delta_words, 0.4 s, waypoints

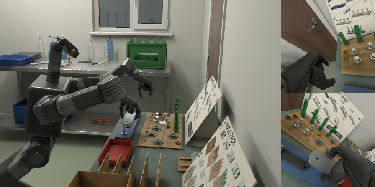R -55 529 1424, 1 100 0, 99 -1 -13, 51, tips 15 13 124, 24 79 125, 6 78 125, -10 43 56, -22 42 51. L 35 497 1720, 4 100 2, -92 5 -38, 27, tips 15 -18 125, 15 -76 125, 6 -43 75, -10 -40 66, -21 -39 59. Base. Camera 1475, 0 27 96, 100 -1 0

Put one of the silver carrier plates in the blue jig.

R left 16 down 12 away 13 tipaway 0 close 15t501518497i499491499m500491498r500500500l501500500 L right 0 close 1t500500500i500500499m500500500r500500500l500500500 B500500500
